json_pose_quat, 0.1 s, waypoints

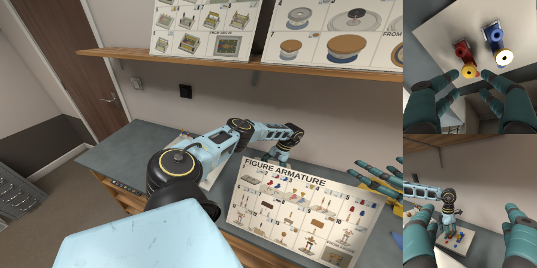R 643 163 337, 21 98 -8, 98 -21 0, 112, tips 19 -66 131, 19 66 131, -19 66 131, -19 -66 131. L 554 393 81, -18 -6 -98, 49 -87 -4, 34, tips 19 25 131, 19 -25 131, -19 -25 131, -19 25 131. Base. Head 72 38. Camera 82 84 657, 23 75 -62, 95 -30 0
{"right": {"position": [0.643, 0.163, 0.337], "rotation": [0.428, -0.572, -0.461, -0.526], "gripper": 0.112, "thumb": [0.019, -0.066, 0.131], "index": [0.019, 0.066, 0.131], "middle": [-0.019, 0.066, 0.131], "ring": [-0.019, -0.066, 0.131]}, "left": {"position": [0.554, 0.393, 0.081], "rotation": [0.006, 0.963, 0.251, -0.097], "gripper": 0.034, "thumb": [0.019, 0.025, 0.131], "index": [0.019, -0.025, 0.131], "middle": [-0.019, -0.025, 0.131], "ring": [-0.019, 0.025, 0.131]}, "base": [0.000, 0.000, 0.000], "head": [1.264, 0.668]}

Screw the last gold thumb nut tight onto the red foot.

{"right": {"position": [0.643, 0.164, 0.337], "rotation": [0.425, -0.575, -0.458, -0.528]}, "left": {"position": [0.569, 0.386, 0.081], "rotation": [0.055, 0.702, 0.705, -0.082], "middle": [-0.019, -0.024, 0.131], "ring": [-0.019, 0.024, 0.131]}, "head": [1.258, 0.669]}
